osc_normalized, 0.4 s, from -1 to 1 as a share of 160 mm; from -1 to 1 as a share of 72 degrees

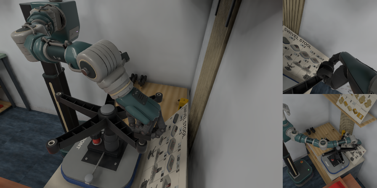R 585 -656 1101, -1 -1 -100, 98 -19 -1, 40, tips 15 19 124, 24 74 125, 6 74 125, -11 43 56, -22 41 51. Base. Camera 592 -955 1429, -5 82 -57, 100 7 2

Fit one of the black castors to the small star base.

[-0.006, 0.003, -0.037, 0.006, -0.004, 0.000, 0.48, 0.000, 0.000, 0.000, 0.000, 0.000, 0.000, 0.000, 0.000, 0.000, 0.000, 0.000, 0.000, 0.000, 0.000, 0.000, 0.000, 0.000, 0.000]
